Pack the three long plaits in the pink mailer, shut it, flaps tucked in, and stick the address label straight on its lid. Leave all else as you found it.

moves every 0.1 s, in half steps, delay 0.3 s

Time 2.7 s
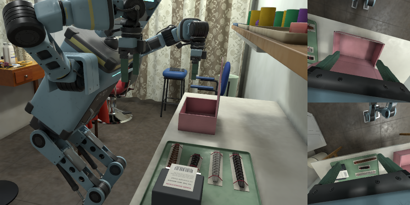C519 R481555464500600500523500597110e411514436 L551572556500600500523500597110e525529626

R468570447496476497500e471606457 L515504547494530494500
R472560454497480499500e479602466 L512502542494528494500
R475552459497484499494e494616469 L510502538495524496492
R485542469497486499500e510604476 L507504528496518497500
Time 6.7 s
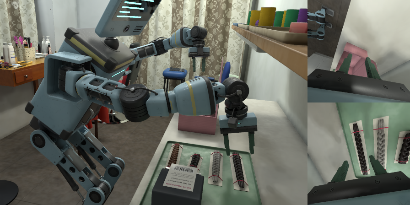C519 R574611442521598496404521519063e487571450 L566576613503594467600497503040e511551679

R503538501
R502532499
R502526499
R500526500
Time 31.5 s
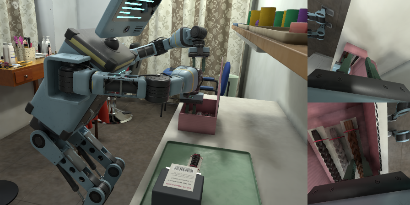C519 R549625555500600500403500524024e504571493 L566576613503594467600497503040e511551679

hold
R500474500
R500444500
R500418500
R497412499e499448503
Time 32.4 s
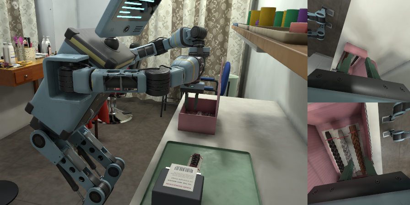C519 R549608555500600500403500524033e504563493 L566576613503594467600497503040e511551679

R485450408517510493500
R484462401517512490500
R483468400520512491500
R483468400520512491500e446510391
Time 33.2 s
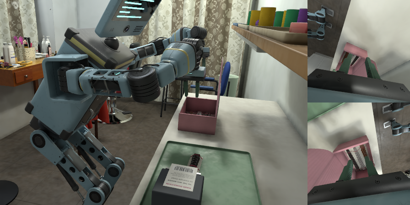C519 R543586523513597521407504537036e492558458 L566577613503594467600497503040e511551679

R487476420515510494500
R491482443511506496500
R495490471
hold
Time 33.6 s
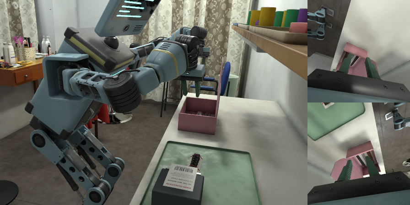C519 R540579501522592533411504546040e477560439 L566576613503594467600497503040e510550680

hold
hold
hold
B497504500
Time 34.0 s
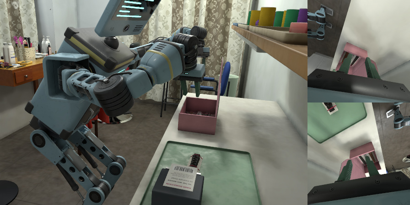C519 R539577496523590536412504548040e472561434 L566576613503594467600497503040e510550680

R500500500 B493512499
B490521499
B487527499
B485530499
B485529499
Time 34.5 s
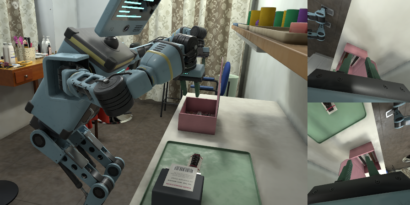C519 R538577497523590536412503548040e471561437 L565576614503594467600497503040e510550682

B487526499
B490520499
B494512499
hold
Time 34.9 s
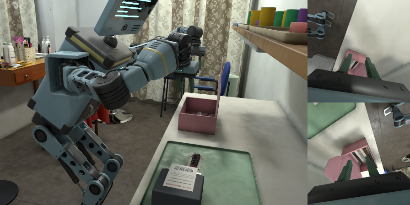C519 R535577511523590536412504548040e467561450 L562576628503594467600497502040e507550695

hold
hold
hold
hold
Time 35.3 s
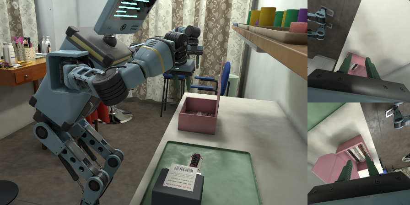C519 R533576518523591535412504548040e465561456 L561576634503594467600497502040e506550701

hold
hold
R513500479506500499500 L517504481496500500500
R525498456513498495500 L534508462494500501500
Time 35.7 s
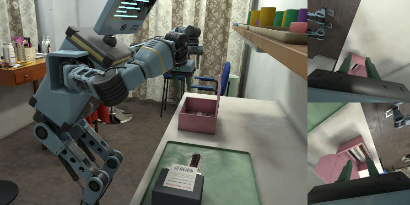C519 R533577517523590536412504548040e466561456 L561576634503594467600497502040e506550701

R537498435518498492500 L552512441489502501500
R548498427523498492500 L562512428487502501500
R560504431523498492500 L568512425485500502500
R571512443520498491500 L569514424485500502500e542504428
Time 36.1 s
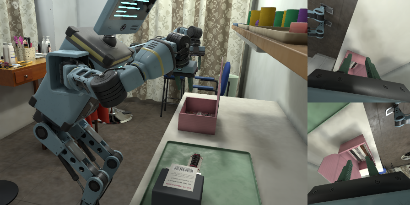C519 R536576513525588540412503548040e464562455 L564577630503594465600498502040e509551698

R583520464517498493500 L569514424484502500500e541504422
R587524478511498496500 L565512428486502499500e537506419
R573524491507500496500 L552512445489500501500e526510432
R554516497503500498500 L536506461491500500500e518506451
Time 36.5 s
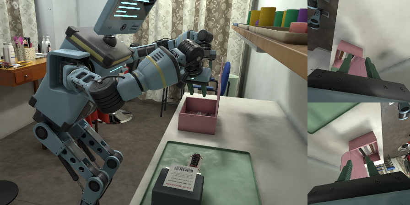C519 R548577498529579554412501547040e464567455 L578580614501589455600500502040e519552683

R528508500502500499500 L519502480e510502473
Le502500492
R500500500
hold
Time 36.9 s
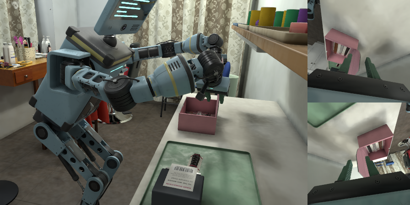C519 R564582495530574560411499546040e474567463 L589582602500585447600501500040e525553668

R501502502 L499502498
R504504511500496500500 L499504489500502500500
R507508521500492500492 L498508480500508500491
R510510526500490500500 L496512472500512500500
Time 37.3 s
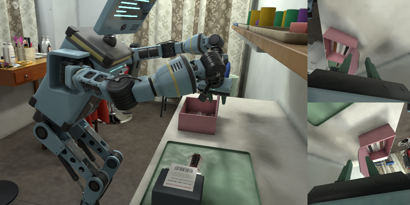C519 R565582495531574560411500546040e475567464 L590582601500585447600500500040e525553667

R511512528500490500485 L495514471500512500483
R508510526500490500500 L495512475500510500500
R506510522500490500489 L495510480500508500490
R504508519499492498500 L495508482500508500500
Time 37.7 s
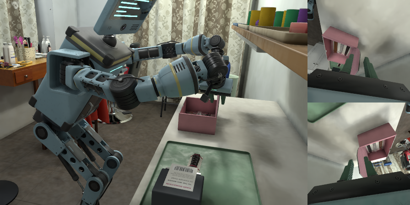C519 R566584499528574561409500542032e478567467 L590584598497585447600500495031e526554664

R503508517500494500500 L496508484500508500500
R500504509500496500500 L497504490
hold
hold
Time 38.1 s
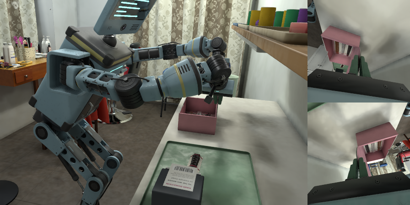C519 R568586504524574563406500535005e481568471 L589586592493585447599500488007e527555659

hold
R500500500500500500497 L500500500500500500497
hold
hold
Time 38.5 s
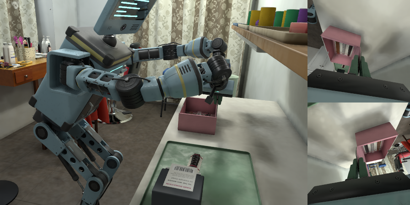C519 R568586505523574563406500534005e482568471 L588587592493585447599500487007e527555658

hold
R500500500500502500500 L500500500500498500497
R497500502500514500504 L494500501500486500500
R491500505500528500500e465510458 L488500500500474500500
R486500508500532500500e458512455 L484500500500468500504e488494553
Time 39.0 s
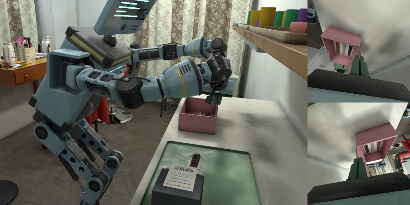C519 R568586505523574563406500534002e482568471 L588587592493585447599500487002e527555658

R484500509500532500500 L483500498500466500500
R487500510498534501500 L483500498500466500500
R489500509498534501500 L484500495501468502500
R488500511500532500500 L484500495501468502500
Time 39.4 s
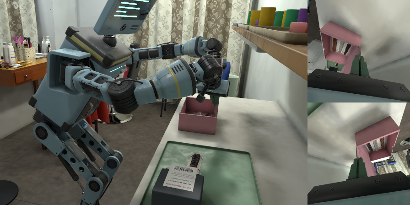C519 R565586506534574558414500551002e476570465 L586587592503585447600500506002e526555666

R488500511500532500500 L485500494501468502500
R491500512500532500500 L485500494500468500500
R492500514500532500500 L484500493500468500500e493478511
R492500514500534500500 L486500492501468502500e494480506
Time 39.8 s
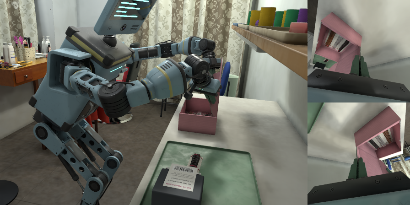C519 R563586508548574548429500571002e469572458 L583587591516584449595500530002e523554674

R492500514498532501500 L485500490501468502500e495482503
R494502513497532499500 L485502490500468500500
R495502515499532498500 L487502489499468498500
R493502516498532497500e507490505 L486502487498468497500
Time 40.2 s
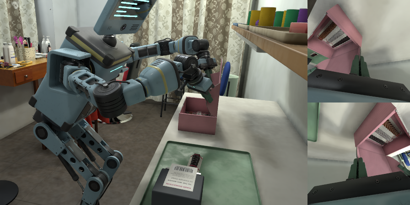C519 R560586511559574533452500587002e465571456 L579587590530584455583500555002e521550678

R493502516498532497500 L486502487498468497500
R494502517500532496500 L486504487498468497500
R494504517499530494500 L486504487497470495500
R494504517498530492500 L486506487496470493500
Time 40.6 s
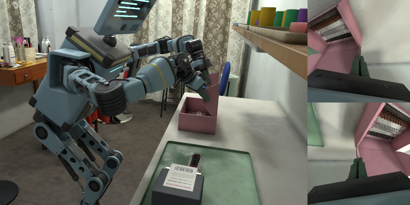C519 R559587513566572519472501596002e466570456 L576587588541583462569499572002e520548677

R495506516500530491500 L486506487496470493500
R496506518501530490500 L488506486496470493500
R496506518500530488500 L488508486495470491500e507492475
R495508519499528487500 L486510487494472490500e508494473
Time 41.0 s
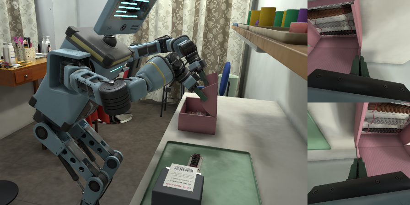C519 R557588517573569502495502600002e469570458 L573587586553580471550498587002e521545675

R494510517500526484500 L487512489493474488500e508496473
R493512516500524479500 L485514490491476484500
R490516515499520478500 L484518493491480480500
R488520511496510472500e502524508 L485522497491490475500
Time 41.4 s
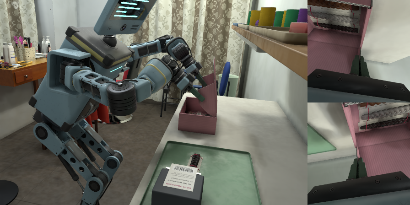C519 R555589520577562485518501598002e474572463 L570589583565574481529499596002e522544670

R488522507492502470500e491526496 L487524501493498472500
R488524502490496471500e484526488 L488526502495504471500
R487524501489492472500 L489526504498508471500
R487524498485488474500 L491526508500512472500
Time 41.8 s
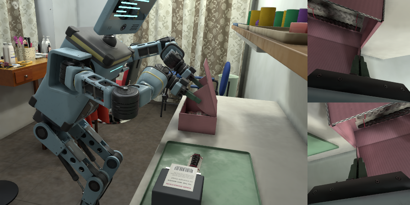C519 R553593523587543475529497596002e476578466 L567593583580558484518502598003e524547667

R491520496484486479500 L493522508504514475500e500520516
R496514498489490488500 L496514505504510486500
L498506501502504496500
hold
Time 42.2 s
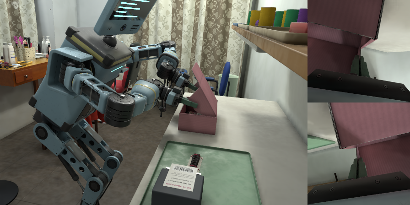C519 R550597522594525478523500597002e472583463 L565597584589541478524500597003e524552669

hold
L502502499503502501515
hold
hold
R502502499 L502500499
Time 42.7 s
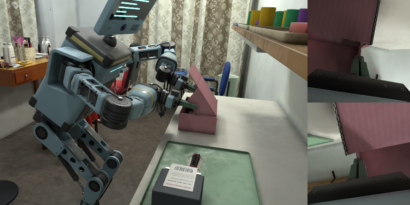C519 R549598522596520480520502598002e469584462 L564598584590537476527498596002e524554670

L497498502
L477490508502498508500
L455478514504498516500
L442470519506500522500e487462521
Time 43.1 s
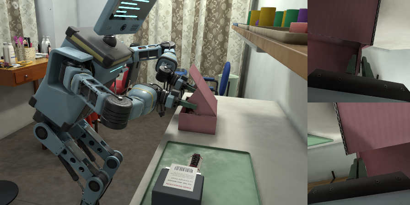C519 R549598522596521480520502598002e469584462 L564598584589537476527497596017e524554670

L443466525508502526503e480452530
L468464537514506529500
L494464542518508531503
L511462544518510531500
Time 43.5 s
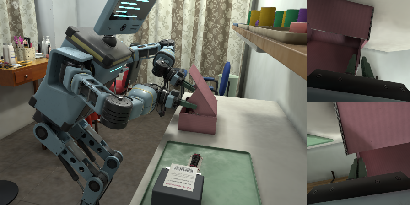C519 R549598522596521480520502598002e469584462 L556594587585547477527498596017e523549673

L514462540519514529504
L516458532520518523500
L517454522523522517505
L518454508523528512500
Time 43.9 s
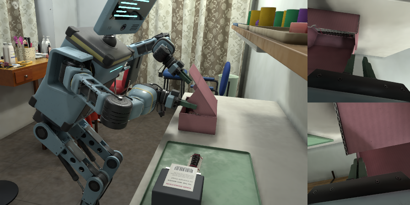C519 R549598522596521480520502598002e469584462 L553586595572567479534493594023e516541683

L518454499523530508505e501490490
L519456494523530503500e507494484
L517456490522530499505e507488480
L517456490522532499500e506484478
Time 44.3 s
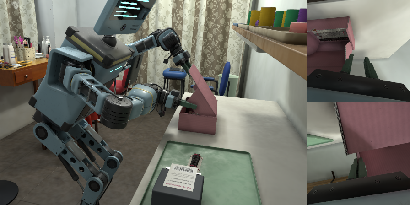C519 R549598522596521480520502598002e470584462 L556577600558579480550485585032e512536687

L517456490521532500505e511494475
L519456489521530500500e512494472
L518458487521530500505
L517458481521532500500
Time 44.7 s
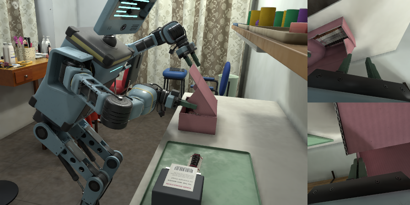C519 R549598522596521480520502598002e470584462 L560567598553583480568473568042e513534683

L514464476521532500505
L510470465522530499500
L508476454521530497504
L503488436521532500500
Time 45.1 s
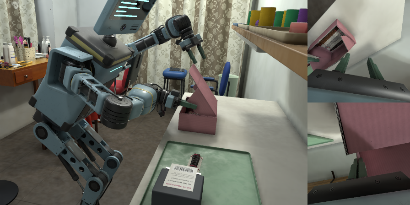C519 R549598522596521480520502598002e469584462 L564558596548586481582465546052e515531676

L498498420521532500505e510482416
L496502408521530500500e506482405
L494504404520530498504e503486400
L492506405520530498500
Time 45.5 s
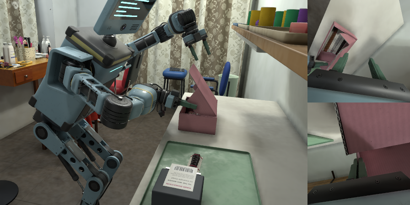C519 R550598522596521480520502598002e469584462 L565553586544589484589459519061e518527663

L494510412518528499500
L490518437513522499500
L485528465509514500503
L481532490504506502500
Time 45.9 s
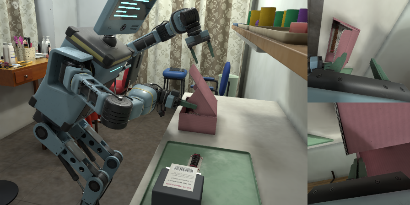C519 R550598522596521480520502598002e470584462 L564553563540591489590459489070e518525637

L476536502502502503500
L474536508501498506500e506506515
L476540507501498511500e506508510
L480546505503500514500
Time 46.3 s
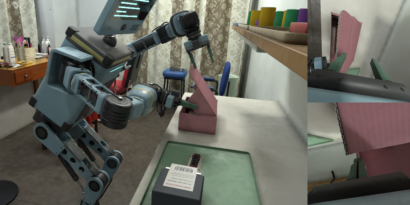C519 R550598522596521480520502598002e470584462 L561558557539592491589460478073e519527633

L484550504503500514500
L492552502502500512500
L497552502503500510491
L502552499503500510500
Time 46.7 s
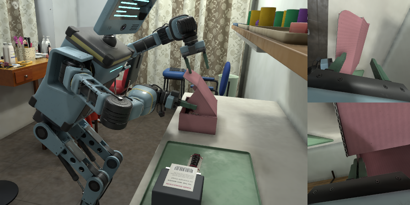C519 R549599522596520480520502598002e469584462 L556566558533594492592467478073e520529635

L508550498502500508484
L512548498502500508500
L521546497502498508485
L525540495
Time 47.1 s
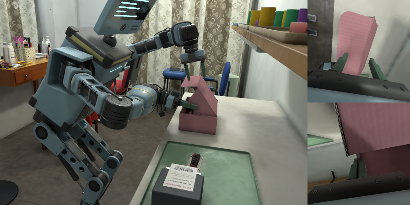C519 R550599522596521480520502598002e469584462 L554575558524597494594475478064e522534635

L523540496e503516489
L518532499501500502500
hold
hold
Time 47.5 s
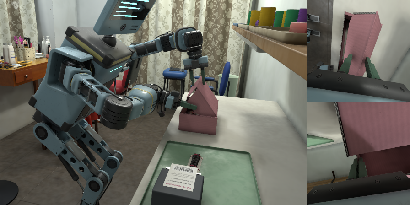C519 R550599522596521479521502598003e470584462 L557582557520598495595480477038e524539632

hold
R498496501500498500515
hold
hold
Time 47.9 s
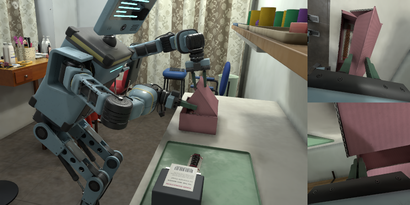C519 R550599522595521479521503598002e470584462 L559584557519598495595480477037e524539631

R502504499500500500500
R498504501501500502500
R475498505502500508500
R452490509504500516500
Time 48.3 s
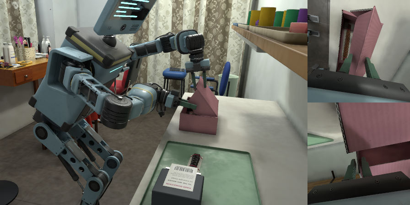C519 R549598522596521480520502598017e470584462 L559585557519598496595480477037e524539631

R436482509506500522500e498474492
R434476501506500527503
R452468477507500533500
R475462452507502537504
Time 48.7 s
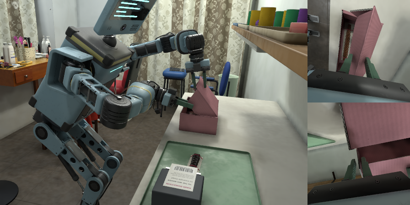C519 R544597523594526480520502598017e469583461 L559585557519598496595480477037e524539631

R489462435506504538500
R495468427500506537504e460448465
R500482419495508535500 L498514501499498494500
R506496414488512532504 L493522504496498484500
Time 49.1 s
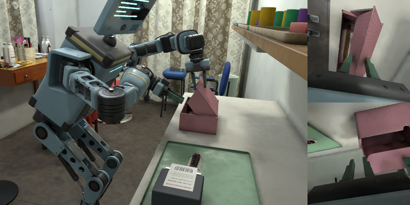C519 R533590519586548482520502598024e465574456 L559585557519598496595480477037e524539631

R510508412483514530500 L489526504494500481500
R512510412480516530504 L491528505495500480500
R511512411479516528500 L491528505495500480500
R510512412479516528504e504486502 L491528505495500480500
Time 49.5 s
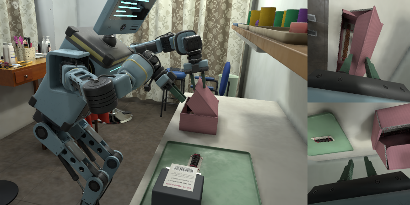C519 R533586502570567475524511596032e458566451 L558587557525597494594474478037e524539634

R508512413478516526500e504484502 L491526505495500480500
R507510415478516526500e507486505 L493526504495500480500
R503512416479516528500 L493526504495500480500
R499514418479514528504 L493528504495500480500
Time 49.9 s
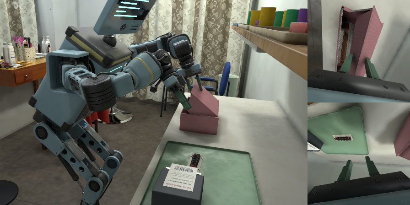C519 R536588481548575455531533589040e458563451 L555592558542590490588457479037e525539640

R498514419478514526500 L493528504495500480500
R494514421478516526500 L496526505495500480500
R490514421479516528500 L498526504494498481500
R486516423479514528500e510496506 L498522504497498486500e502504499
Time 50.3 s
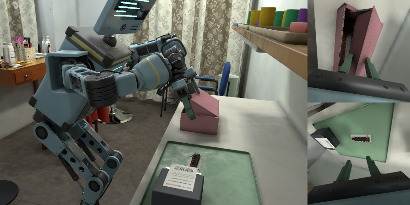C519 R536591465529575441531550580044e459562451 L553596558554583487581444480037e525540641

R483518425478514526500e508496507 L497514502502500503500e499500498
R479520427478516526500e510502506 L497506502507500521500e500498500
R477520428479516528500e511506507 L496500500508500530500
R478520429478514526500 L496500500507500533504
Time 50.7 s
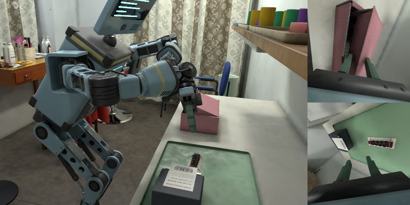C519 R534594447507569428527568568044e461561453 L552601559565574484572433483038e525541641

R480518436480512525500 L495500498507500533500
R482514448484512521500 L497498499509500532504
R489508469491506512500 L497498499509500532500
L496498500506500531514
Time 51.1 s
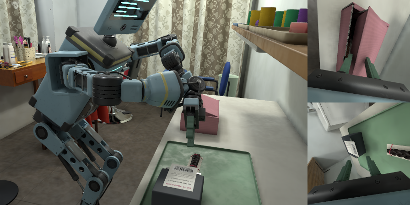C519 R529598431486555418519583553044e464562454 L551601559551585488583448480040e525541641

L489502501505500520500
L484502504502500508517e498494501
L482504505
L484504504501500502500
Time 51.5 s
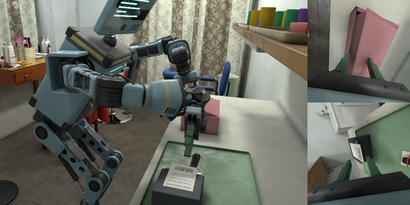C519 R527600424476547415512588546044e465564455 L550600559529595493593470477059e526543639

L490504503
hold
hold
L497516502
